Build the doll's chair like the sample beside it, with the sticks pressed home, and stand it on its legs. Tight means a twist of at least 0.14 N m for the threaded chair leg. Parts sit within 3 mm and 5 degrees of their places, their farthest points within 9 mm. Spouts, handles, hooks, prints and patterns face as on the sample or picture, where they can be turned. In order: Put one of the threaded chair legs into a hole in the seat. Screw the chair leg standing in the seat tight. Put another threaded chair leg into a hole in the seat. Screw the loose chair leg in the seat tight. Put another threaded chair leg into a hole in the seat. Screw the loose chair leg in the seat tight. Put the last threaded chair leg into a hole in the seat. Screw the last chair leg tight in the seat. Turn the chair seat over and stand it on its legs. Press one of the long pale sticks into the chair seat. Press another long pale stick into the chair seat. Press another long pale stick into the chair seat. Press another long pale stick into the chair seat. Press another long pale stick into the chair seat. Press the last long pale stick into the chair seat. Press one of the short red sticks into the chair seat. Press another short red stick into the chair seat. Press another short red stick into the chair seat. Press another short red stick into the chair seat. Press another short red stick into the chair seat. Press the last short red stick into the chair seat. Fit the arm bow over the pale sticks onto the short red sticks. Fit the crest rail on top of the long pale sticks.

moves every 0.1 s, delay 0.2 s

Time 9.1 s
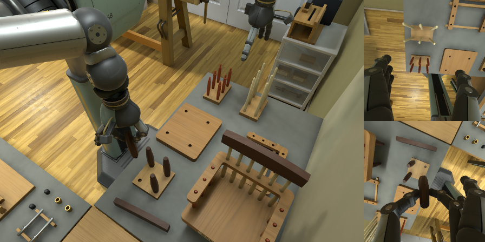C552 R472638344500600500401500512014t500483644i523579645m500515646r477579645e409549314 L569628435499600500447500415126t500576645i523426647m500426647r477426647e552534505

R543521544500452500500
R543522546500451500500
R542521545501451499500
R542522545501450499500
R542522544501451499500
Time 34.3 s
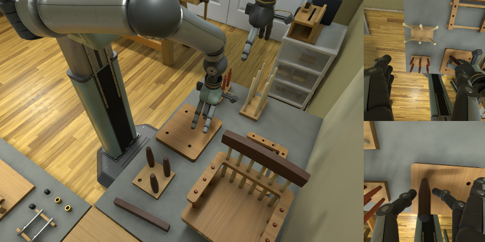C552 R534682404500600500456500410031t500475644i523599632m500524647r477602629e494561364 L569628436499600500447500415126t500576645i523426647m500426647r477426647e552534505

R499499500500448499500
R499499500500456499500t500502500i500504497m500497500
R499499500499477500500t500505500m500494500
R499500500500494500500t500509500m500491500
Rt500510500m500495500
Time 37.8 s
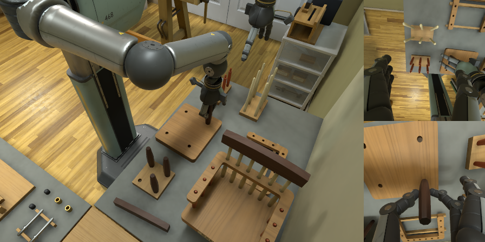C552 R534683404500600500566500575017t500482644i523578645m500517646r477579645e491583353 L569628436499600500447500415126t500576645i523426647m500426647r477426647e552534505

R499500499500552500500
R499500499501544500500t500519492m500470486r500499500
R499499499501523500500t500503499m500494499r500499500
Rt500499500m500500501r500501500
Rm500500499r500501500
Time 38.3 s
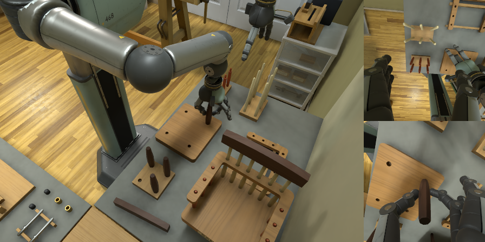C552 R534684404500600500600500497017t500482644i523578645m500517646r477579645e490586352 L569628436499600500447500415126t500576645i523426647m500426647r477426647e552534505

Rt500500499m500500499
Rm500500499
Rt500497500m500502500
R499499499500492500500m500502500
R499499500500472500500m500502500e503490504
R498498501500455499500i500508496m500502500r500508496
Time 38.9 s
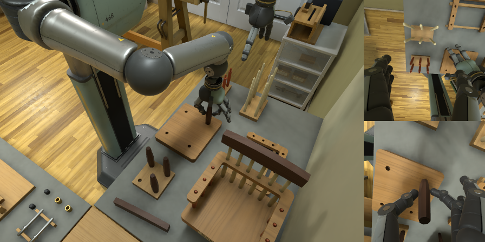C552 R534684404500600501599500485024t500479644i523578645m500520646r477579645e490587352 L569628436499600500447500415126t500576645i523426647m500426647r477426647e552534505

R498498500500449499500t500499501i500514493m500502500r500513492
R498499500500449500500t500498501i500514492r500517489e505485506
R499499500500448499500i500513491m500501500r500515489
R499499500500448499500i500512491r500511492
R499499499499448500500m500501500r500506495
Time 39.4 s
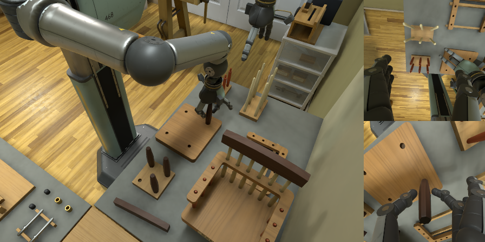C552 R534683404499600500587500550029t500476644i523588640m500523646r477588640e491580354 L569628436499600500447500415126t500576645i523426647m500426647r477426647e552534505

R498499499499448500500i500505496e504484509
R499499500500449499500t500499500i500502498r500501499
R498499500500448499500r500501499e503483509
R498498499500448500500i500501499
R498499500500448500500
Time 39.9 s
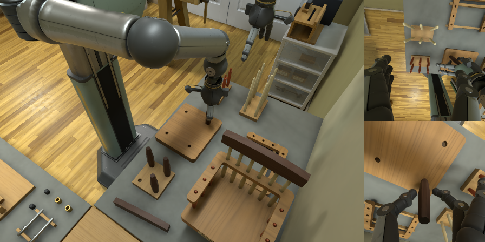C552 R534683404500600500497500600031t500475645i523601630m500524646r477602630e493572357 L569628436499600500447500415126t500576645i523426647m500426647r477426647e552535505

R499500500500449500500
R499499500500449499500e503485513
R499499500500449499500e502489510
R499499499500448499500e501495505
R498499500500448500500e500500500
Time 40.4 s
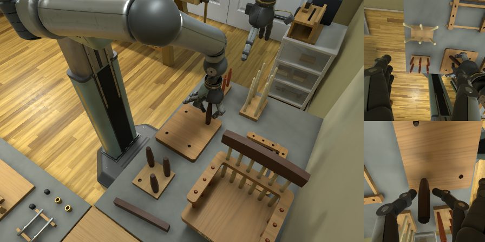C552 R534683404500600500421500561032t500475645i523602629m500524646r477602629e494563363 L569628436499600500447500415126t500576645i523426647m500426647r477426647e552534505

R498499499500448500500e500504498
R498499499500449500500e500502499
R499499499500457499500t500502500m500498500e501501502
R499500500500477499500t500506500m500495500
Rt500509500m500491500
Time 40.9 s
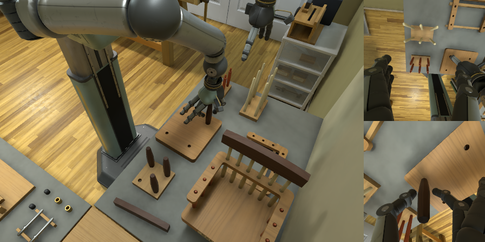C552 R534683403500600500409500459032t500475645i523602629m500524646r477602629e494561363 L569628435499600500447500415126t500576645i523426647m500426647r477426647e552534505

Rt500506500m500495500
R498499500500500500500t500510496i500497502m500484494r500497502
Rt500521490i500495504m500468483r500494505
Rt500531482i500494505m500456470r500494505
R498499500500508500500t500530483i500494505r500494505
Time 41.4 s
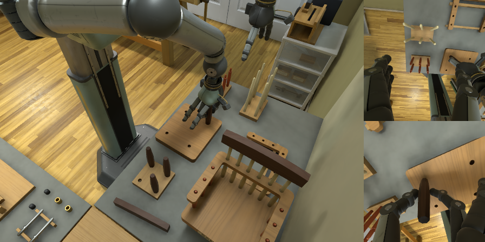C552 R534683403500600500419500441019t500480645i523600631m500517646r477600631e494561364 L569628436499600500447500415126t500576645i523426647m500426647r477426647e552534505

R498499500500528500500t500531483i500494505m500456471r500494505
R498500500500545500500i500493505r500493505
R498500499500551500500i500493504r500493504
R498500499500552500500i500493504r500493504
R499501500500552500500i500493504r500493504
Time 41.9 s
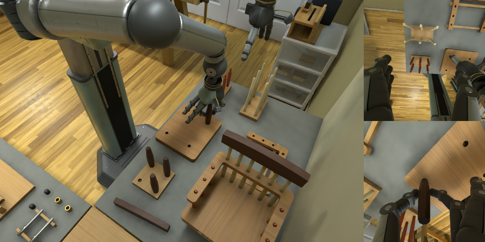C552 R534684404500600500403500474017t500482644i523592637m500517645r477592638e494565361 L569628436499600500447500415126t500576645i523426647m500426647r477426647e552534505

R499501500500552500500i500493504r500493504
R499501500501552500500i500493504r500493503e498515493
R499501500501552500500i500494503
R499502500500552500500r500497501
R499502500500552500500
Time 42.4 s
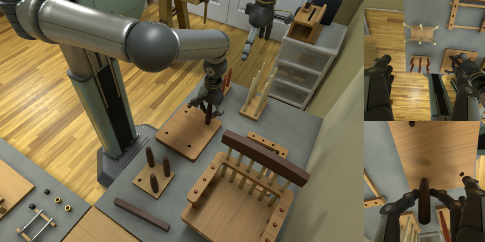C552 R534684404500600500432500573017t500482644i523581644m500517645r477580644e493574356 L569628436499600500447500415126t500576645i523426647m500426647r477426647e552534505

R499502500500552500500
R499503500500552501500e498517498
R499503500500551500500
R499503500500548500500e499505500
R499504499501541500500e500499500
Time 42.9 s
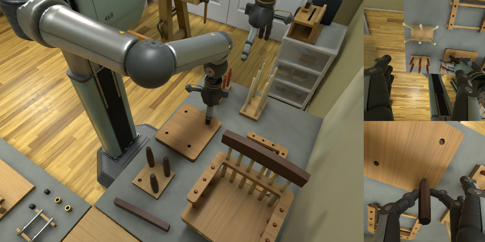C552 R534684404500600500523500597017t500482643i523578645m500517645r477578645e491583353 L569629436499600500447500415126t500576645i523426647m500426647r477426647e552534505

R499504499500534500500
R499504499500527500500
R500505500500521500500e501504502
R500505500500511500500e502500503
R499505500e501501502
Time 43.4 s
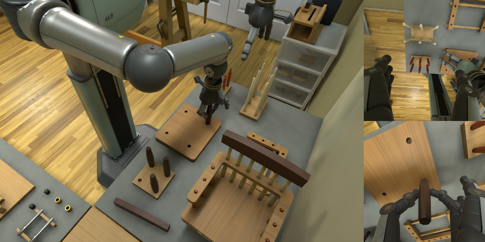C552 R534684403500600500578500562017t500482643i523578645m500517645r477578645e490586352 L569628436499600500447500415126t500576645i523426647m500426647r477426647e552535505

hold
hold
hold
R499502500t500519492m500470486
R499501500t500503499m500494499
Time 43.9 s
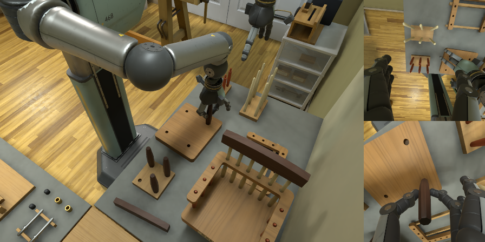C552 R534684403500600500582500557017t500482643i523578645m500517645r477578645e491585353 L569628436499600500447500415126t500576645i523426647m500426647r477426647e552535505

R499501500t500499500m500500501
Rm500501500
Rt500500499
Rm500500499
Rt500498500m500502499
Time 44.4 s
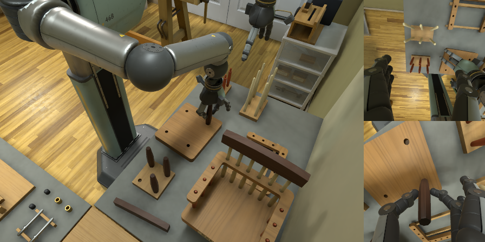C552 R534684403500600500582500557021t500480644i523578645m500519647r477578645e491585353 L569628436499600500447500415126t500576645i523426647m500426647r477426647e552535505

Rt500497500
hold
R498498500t500498500i500503499m500502500r500503499
R498492500t500498501i500513493m500503501r500512494
R499485500t500497501i500514492m500503501r500514492e500485500
R498476501500498500500i500516489r500513492e502470502 Le501498497
R496470502500495500500t500498501i500513491r500513491e501461502
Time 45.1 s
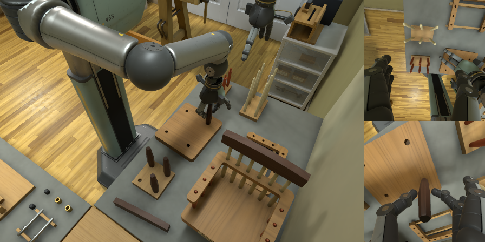C552 R534682403500600500582500558029t500476644i523586641m500523646r477586641e491584353 L569628436499600500447500415126t500576645i523426647m500426647r477426647e552535505

R489475502500486500500i500509493r500510492e498469500
R483482500500476500500i500505496m500501500e495477496
R476491494500466500500t500499500r500502498
R471496487500458500500r500502498
R469498481500454500500i500501499
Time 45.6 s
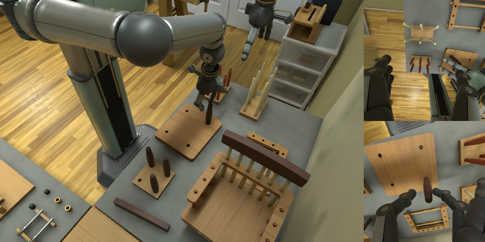C552 R529671404500600500563500578033t500474645i523601630m500524646r477599633e490568352 L569628436499600500447500415126t500576645i523426647m500426647r477426647e552534505

R469496477500453500500e480492475
R469496475500454500500r500503498e478490476
R468496475500454500500
R469496474499453500500r500504496
R471496473499453500500r500503497
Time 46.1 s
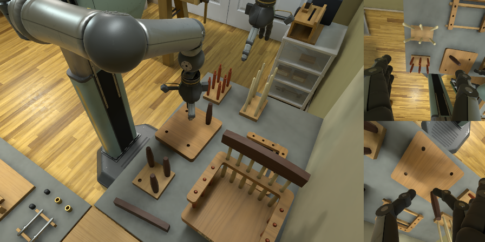C552 R514669394500600500490500599034t500473645i523602629m500525646r477598633e480561340 L569628435499600500447500415126t500576645i523426647m500426647r477426647e552534505

R472497472499453500500e473487480
R473497471500454500500e471488481
R473497470500454500500e469491482
R473497470499453500500e464503476
R473497470499453500500e460511475
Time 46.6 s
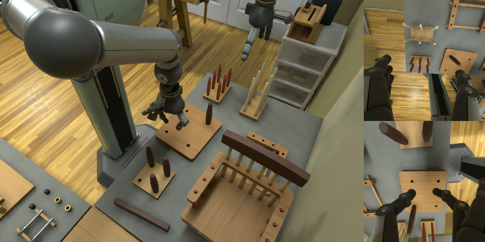C552 R499668379500600500416500555034t500473645i523602629m500525646r477602629e465554329 L569628435499600500447500415126t500576645i523426647m500426647r477426647e552534505

R473498471499454500500e457518475
R475498472499456500500e457515479
R477498474499460500500
R483498482499470501500
R489498489500480501500e483504495
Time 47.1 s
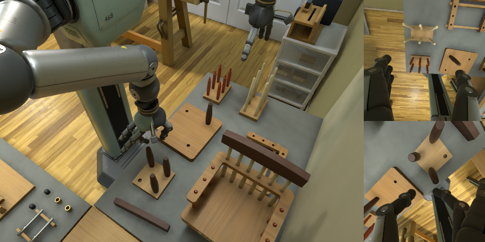C552 R484666361501600500407501464034t500473645i523602629m500525646r477602629e442558315 L569628435499600500447500415126t500576645i523426647m500426647r477426647e552534505

R495499495500490500500e491505497
R498499499e497503499
hold
hold
hold
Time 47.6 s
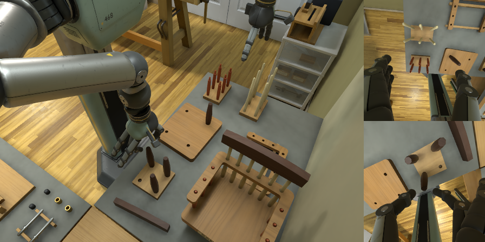C552 R480666356500600500419500442034t500473645i523602629m500525646r477602629e432560312 L569628435499600500447500415126t500576645i523426647m500426647r477426647e552534505

hold
R500500502
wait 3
R499503501
R499507501
R500513501
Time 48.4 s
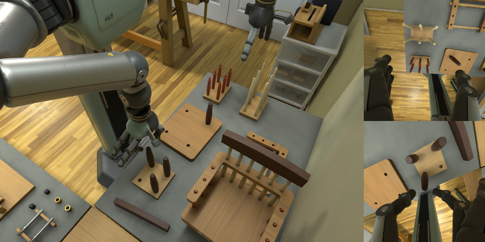C552 R480666357501600500419500442034t500473645i523602629m500525646r477602629e433560312 L569628435499600500447500415126t500576645i523426647m500426647r477426647e552534505

R500518500500501501500e506517498
R499521500e504523497
R499520500t500501500m500499500
R499515501t500505500m500496500
R499509501t500508500m500492500
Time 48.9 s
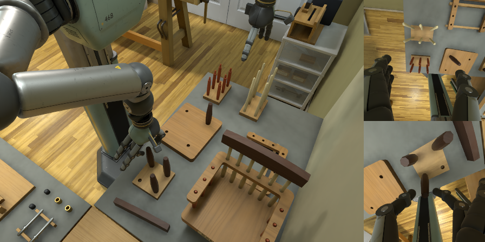C552 R480674357499600500418500443034t500473645i523602629m500525646r477602629e435567312 L569628435499600500447500415126t500576645i523426647m500426647r477426647e552534505

R499504501t500511500m500490500
Rt500503499m500496499
Rt500513495i500496503m500481492r500496503
Rt500524488i500494505m500465480r500494505
Rt500531482i500494505m500456470r500494505
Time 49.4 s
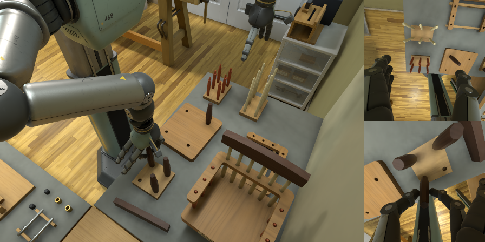C552 R480679357500600500418500443019t500481645i523602629m500517647r477602629e436571311 L569628435499600500447500415126t500576645i523426647m500426647r477426647e552534505

Rt500530483i500494505m500458471r500494505
R499498501t500530483i500494505m500458471r500494505
R499496501i500493505r500493505
R499494501i500493504r500493504
R500488501i500494504r500493504
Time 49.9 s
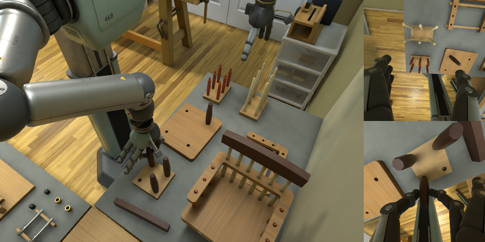C552 R480679357500600500418500443014t500483643i523595635m500515645r477595635e436571311 L569628435499600500447500415126t500576645i523426647m500426647r477426647e552534505

R501482501500499500500i500493504r500493504
R505478504500493500500i500493504r500493504
R511477508500484500500t500529484i500496502r500494503
R520482512500473500500i500497501r500496502
R527489516500464500500i500498501r500497501
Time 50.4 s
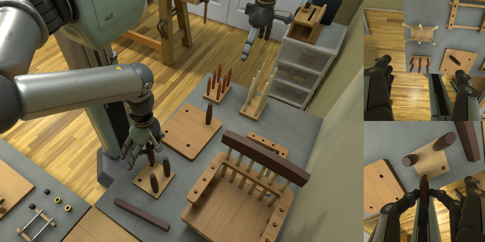C552 R481672357500600500421500439014t500483643i523583643m500515645r477583643e435567312 L569628435499600500447500415126t500576645i523426647m500426647r477426647e552534505

R531494518500459500500i500497501r500497501e538489516
R533496519500456500500
R533496519500455499500
R532496520500456499500
R530496518500458499500
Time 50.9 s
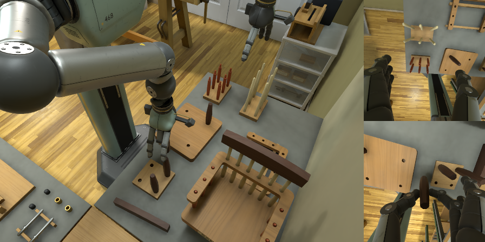C552 R496666365499600500477500403014t500483643i523579645m500515645r477578645e452560319 L569628435499600500447500415126t500576645i523426647m500426647r477426647e552534504

R526496516500463500500
R519497511500472500500
R513498508500481499500
R505499504500491499500
R500499501
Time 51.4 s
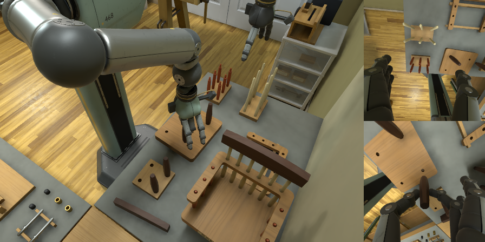C552 R511665374499600500547500412014t500483643i523578645m500515645r477577645e467558329 L569628436499600500447500415126t500576645i523426647m500426647r477426647e552534505

hold
hold
hold
R499499500
hold
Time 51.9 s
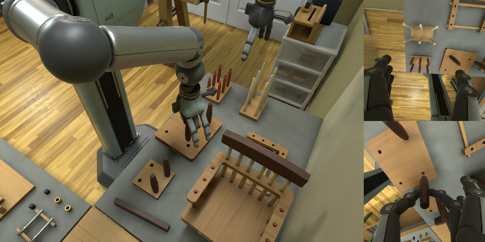C552 R513664375500600500554500416014t500483643i523578645m500515645r477577645e468557330 L569628435499600500447500415126t500576645i523426647m500426647r477426647e552534505

R498499499
hold
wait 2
R500506502e506501505
R500513504499500500500e509506505
R500516504e509511504
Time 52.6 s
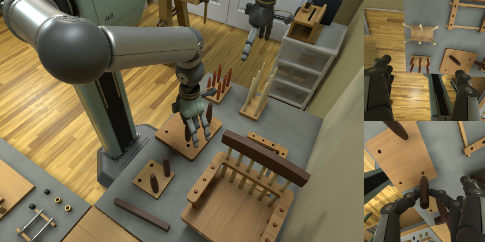C552 R513664375500600500554500416014t500483643i523578645m500515645r477577645e468557329 L569628435499600500447500415126t500576645i523426647m500426647r477426647e552534505

R500516503
R499511502
R498507501
R498506500
R499506500
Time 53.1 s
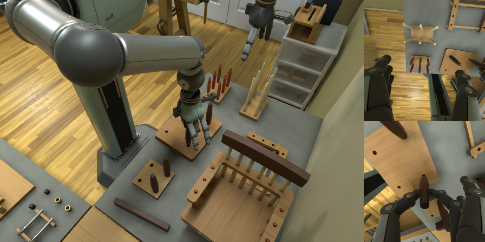C552 R514672376500600499554499416014t500483643i523578645m500515645r477577645e471561331 L569628436499600500447500415126t500576645i523426647m500426647r477426647e552534505

R499505500
R499505500
hold
hold
hold
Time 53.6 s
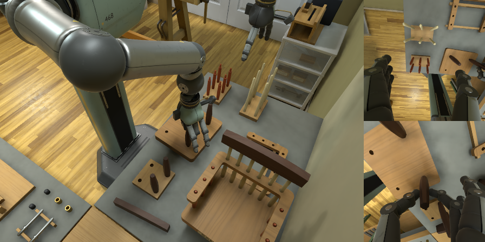C552 R513675376500600499554499416014t500483643i523578645m500515645r477577645e472564332 L569628435499600500447500415126t500576645i523426647m500426647r477426647e552534505

R499501500500522500500
R498501500500544500500
R498501499500552500500
R498501500500553500500
R498501500500554500500e500511499
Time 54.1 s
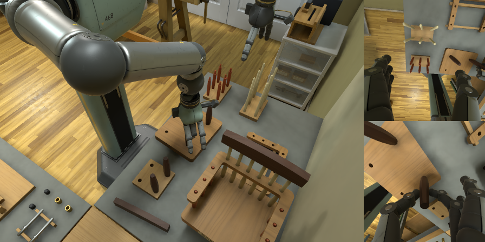C552 R513675376500600499524499403014t500483643i523578645m500515645r477577645e472566331 L569628436499600500447500415126t500576645i523426647m500426647r477426647e552534505

R498501500500554500500
R497501500501553500500
R497501500501553500500
R497502500500553501500
R497502501500553501500e499509498
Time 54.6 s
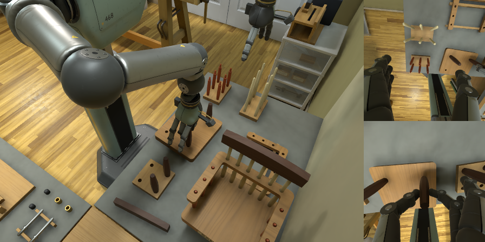C552 R513676376499600499432499427014t500483643i523578645m500515645r477577645e470572328 L569628436499600500447500415126t500576645i523426647m500426647r477426647e552534505

R497501501500553500500e499502499
R497502501501553500500e499499500
R497502501501553500500
R498501501500553500500
R498502501500553501500e501503500
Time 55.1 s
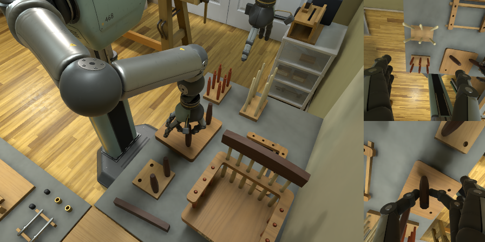C552 R513676376499600500400499508014t500483643i523578645m500515645r477577645e469574327 L569628435499600500447500415126t500576645i523426647m500426647r477426647e552534505

R498502501501553501500e500498501
R498502502501553500500
R498501502500553500500e499508498
R499502501500553500500e501500501
R499502501501553500500e502498501 Le500501497
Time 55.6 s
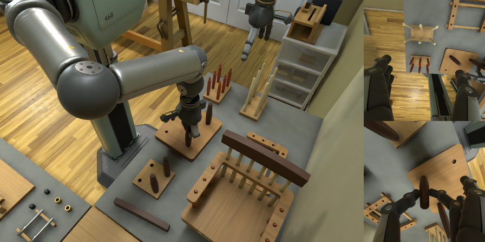C552 R513676377500600501462499592014t500483643i523578645m500515645r477577645e468576326 L569628436499600500447500415126t500576645i523426647m500426647r477426647e552534505

R499501501501553500500
R499502501501553500500e501503501 Le500500498
R499502501500554500500e503499502
R499502501500553500500
R499502501501552500500e502501502 Le501502498
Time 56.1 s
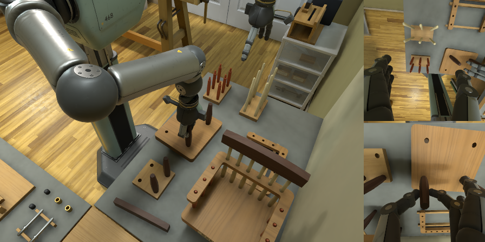C552 R513676377501600501547498588014t500483643i523578645m500515645r477577645e468576326 L569628436499600500447500415126t500576645i523426647m500426647r477426647e552534505

R499502500501554500500e504496503 Le501502497
R499502500500553500500
R499502500500550500500t500523489i500499500m500466480
R499501500501531500500t500508497i500499500m500487495
R499500500501511500500t500499500i500501500m500500501
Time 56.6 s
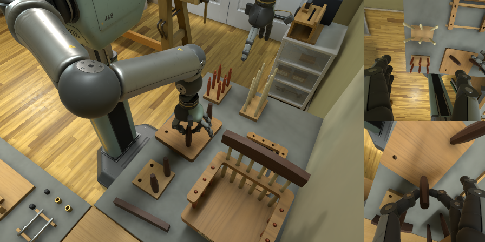C552 R513676377502600499600498508014t500483643i523578645m500515645r477577645e469576327 L569628436499600500447500415126t500576645i523426647m500426647r477426647e552534505

Ri500501500m500501500
hold
Rt500500499
Rt500498500m500502500
Rt500496500m500503500
Rm500503500
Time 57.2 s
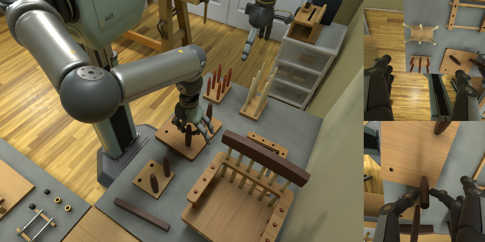C552 R513676377501600499596499470019t500481643i523579645m500518645r477577645e468578327 L569628435499600500447500415126t500576645i523426647m500426647r477426647e552534505

R499500500500494500500i500503499r500503499e502495502
R499500501499474500500t500498501i500513493m500503501r500513493
R499500501499456500500t500498501i500515491r500514492
R499500501500449500500t500498501i500516489m500503501r500514492
R498501500500449500500t500498501i500512491r500512492e501492501
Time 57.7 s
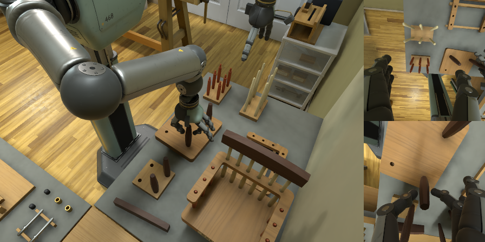C552 R513676377501600499600499497027t500477644i523586641m500522646r477585642e469576327 L569628435499600500447500415126t500576645i523426647m500426647r477426647e552534505

R498501500500448500500i500508493r500510492
R499501500500448500500i500505496r500505495
R499501500500448500500e503491503
R499501500499448499500r500507494
R499501501499449499500
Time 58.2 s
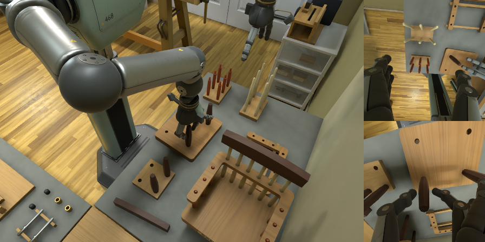C552 R513677377501600501559499581031t500475645i523602630m500524647r477597634e469573328 L569628435499600500447500415126t500576645i523426647m500426647r477426647e552534505

R498501501500448500500r500504496e505490506
R498501500500448500500r500501499
R499501500500449500500
R499501500499449500500e507490508
R499501500499449500500
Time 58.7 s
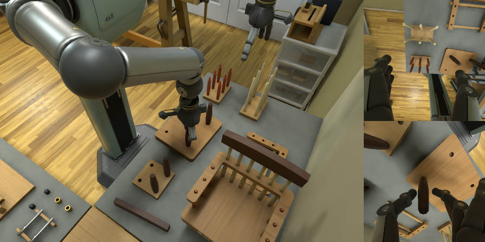C552 R513678377500600501465499594031t500475645i523602629m500524647r477602629e471567330 L569628436499600500447500415126t500576645i523426647m500426647r477426647e552534505

R498500499500448499500
R498501500500448499500e504491506
R499501500500449500500
R499501499499448500500e503499503
R499501499499449499500
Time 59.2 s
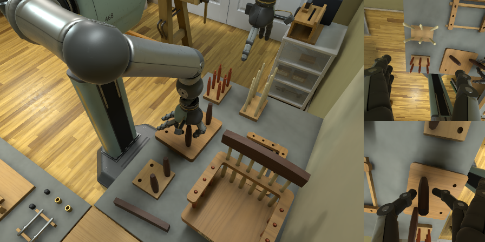C552 R513679377499600501403499523031t500475645i523602629m500524647r477603629e474561334 L569628435499600500447500415126t500576645i523426647m500426647r477426647e552534505

R499501500500449500500e501502500
R499500500500448500500e501503500
R499501500500448499500e500503499
R499501500500448499500e500503499
R499501500500448500500
